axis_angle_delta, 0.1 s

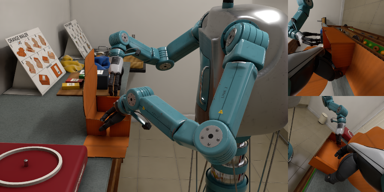R 473 -110 900, 1 4 -100, 13 99 4, 71, tips 15 4 124, 21 89 126, 4 91 125. L 498 119 843, 70 0 -71, -2 100 -2, 19, tips 15 -28 125, 20 -61 125, 4 -62 125. Base. Camera 362 1126 1317, 0 -94 -33, -100 -1 4

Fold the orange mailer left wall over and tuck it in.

right position: 0.7 2.7 -0.2; rotation: -0.05 0.00 -1.00 6.6; gripper: 7.1; thumb: 0.0 0.0 0.0; index: 0.0 0.0 0.0; middle: 0.0 -0.1 0.0
left position: -0.8 0.6 4.1; rotation: -0.53 0.84 -0.08 12.0; gripper: 4.9; thumb: 0.0 1.7 0.0; index: 0.1 -2.0 0.0; middle: 0.0 -1.6 0.0
base: 0.0 0.0 0.0
